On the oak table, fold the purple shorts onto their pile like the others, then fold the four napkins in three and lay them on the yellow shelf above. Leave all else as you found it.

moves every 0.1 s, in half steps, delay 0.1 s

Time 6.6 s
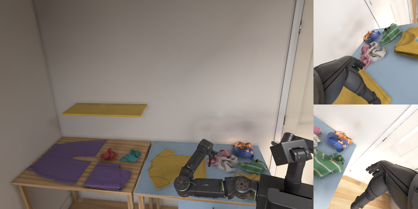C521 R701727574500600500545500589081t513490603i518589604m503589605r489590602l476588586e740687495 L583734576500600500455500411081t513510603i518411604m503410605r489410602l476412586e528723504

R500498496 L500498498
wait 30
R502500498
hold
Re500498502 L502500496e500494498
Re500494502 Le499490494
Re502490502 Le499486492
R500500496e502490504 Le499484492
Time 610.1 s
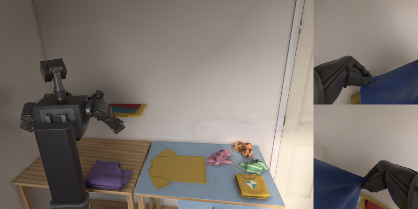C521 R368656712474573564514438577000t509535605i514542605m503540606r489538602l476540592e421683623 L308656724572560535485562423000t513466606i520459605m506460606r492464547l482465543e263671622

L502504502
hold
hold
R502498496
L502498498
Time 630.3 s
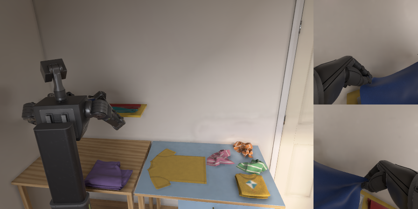C521 R370663725473578557516445582000t509535605i514542605m503540606r489538602l476540592e422677629 L311663736575561526484554418000t513466606i520459605m506460606r492464547l482465543e273664634

R506524521490502503500 L506522523491500505500
R506526519490502503500 L506524521489498505500
R504524517492500501500 L506526517489498505500
R505520511494500501500 L505520511
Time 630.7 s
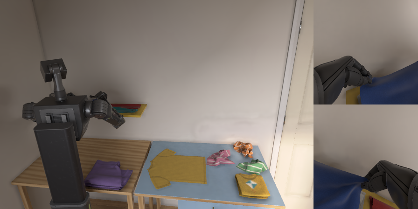C521 R371666729473580553517450585000t509535605i514542605m503540606r489538602l476540592e421675631 L311666740574564522482550415000t513466606i520459605m506460606r492464547l482465543e277660638

R503514506494500501500 L504512504496500504500
R502508502 L502506500
hold
hold
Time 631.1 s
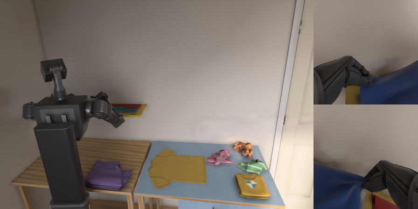C521 R371670731472582549518454587000t509535605i514542605m503540606r489538602l476540592e420674631 L312670743573566520482546413000t513466606i520459605m506460606r492464547l482465543e280656641

hold
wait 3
L501498492
hold
hold
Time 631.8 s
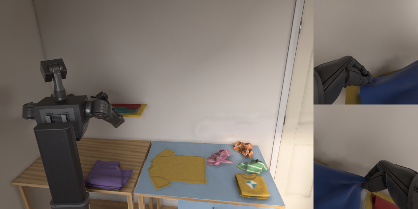C521 R371670731472583549518454587000t509535605i514542605m503540606r489538602l476540592e420674632 L312671743572566519482546413000t513466606i520459605m506460606r492464547l482465543e280656641

hold
hold
R503496494 L501494492500498500500
R501492490 L501490490
R500488484502500500500 L498484484502498498500
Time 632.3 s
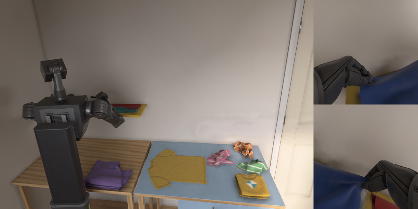C521 R371670731472583549518454587000t509535605i514542605m503540606r489538602l476540592e420674632 L312670743572566520482546413000t513466606i520459605m506460606r492464547l482465543e279657640

R498484480504500500500 L498480478
R496480476 L497480472502498498500
R495480473504498500500 L499480470504500498500
R497482472 L497482470
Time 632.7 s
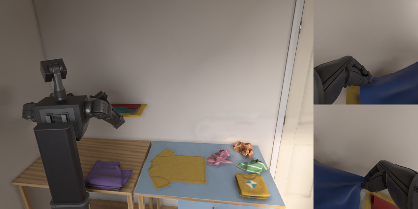C521 R371667728472582550518453586000t509535605i514542605m503540606r489538602l476540592e421675631 L311667740572566521483547413000t513466606i520459605m506460606r492464547l482465543e276661637

R497484470504500498500 L497484468e472512481
R497486470 L497484468502500500500
R495488467502500498500 L497486466
R495488467 L495486465502500498500
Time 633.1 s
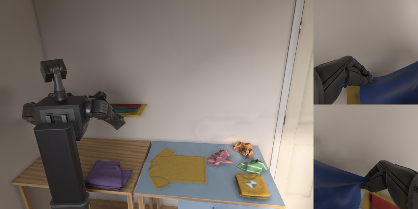C521 R370665723472581552517451585000t509535605i514542605m503540606r489538602l476540592e422677629 L310665735572565523484548414000t513466606i520459605m506460606r492464547l482465543e270664633

R497490468502498500500 L496490463502500498500
R497490468 L496490463
R497494466 L498492464
R495496465 L497496466
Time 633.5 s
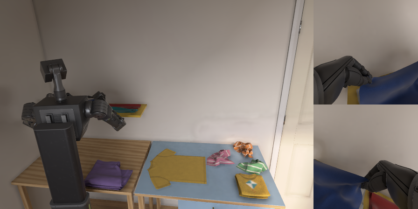C521 R369663718472580553516450585000t509535605i514542605m503540606r489538602l476540592e423679627 L309663729573564524484549414000t513466606i520459605m506460606r492464547l482465543e265667628

R495498467 L497498466
R495502467 L495502465500500500500
R495506467498498500500 L495506465
R495508467 L495508465498500500500
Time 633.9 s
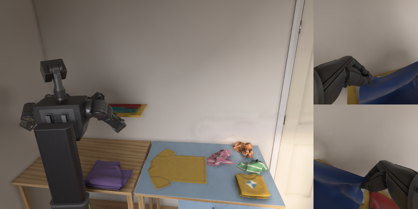C521 R368663712472580553516450585000t509535605i514542605m503540606r489538602l476540592e423681625 L308663723573564524485549414000t513466606i520459605m506460606r492464547l482465543e261669623

R497510470e507506489 L497510466
R497512470496500502500e507506489 L497512466496500502500
R499514472 L499512468
R499516474496498502500 L499516470496500502500
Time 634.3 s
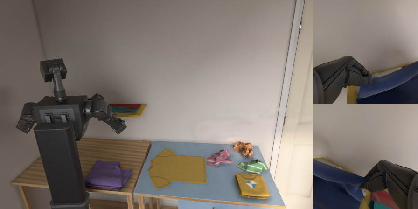C521 R367665707471581551516451586000t509535605i514542605m503540606r489538602l476540592e424683623 L307665718572565523485548414000t513466606i520459605m506460606r492464547l482465543e258671618

R499518474496498502500 L497516472496498500500
R498520476494498501500 L497518472494498499500
R498522476494498501500 L499520474494500501500
R498522478494498501500 L498520476494500501500
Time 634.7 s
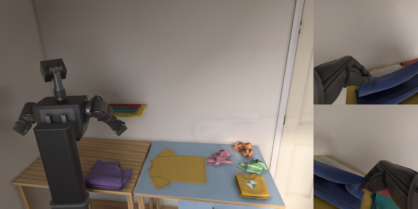C521 R366669703470582548515454587000t509535605i514542605m503540606r489538602l476540592e425685620 L307669713572566522486546412000t513466606i520459605m506460606r492464547l482465543e255672614

R498520482494500499500 L498520478494500501500
R499516486494500499500 L500516484
R499512490 L501512488496500502500
R501506492
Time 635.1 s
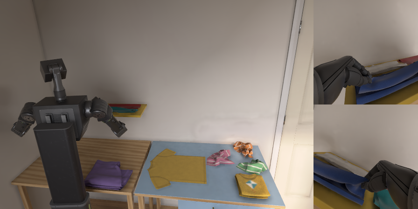C521 R366672700470584546515457589000t509535605i514542605m503540606r489538602l476540592e425686618 L306672710572567520485543411000t513466606i520459605m506460606r492464547l482465543e253673611

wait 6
L502498498
hold
hold
hold
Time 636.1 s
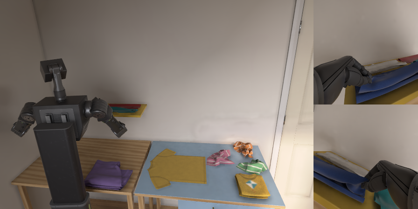C521 R365673699470584545515458589000t509535605i514542605m503540606r489538602l476540592e425687617 L306673709571567520485542410000t513466606i520459605m506460606r492464547l482465543e253673610

hold
R502498498500500502500t505514494i502490496m501496497r500502500l500501500 L500500498t501484494i498506498m498507496r500500501l500500501
Rt504503498i503500499m500505499r499510501l499507501 L500500498502500500500t500496497i500494501m499496498l501501502
R502500498t503490500i502513501m500515499r499515501l499515501 L500502498t500509499i501487501m499485500r500502504l501501504
Rt502485500i501516501m500519501r500518500l500520500 Lt499515499i500483500m500482500r500502507l501502506
R500502496t502484501i500516500m500513500l501513499 L501502494t499516500i500486498m499483500l500501505
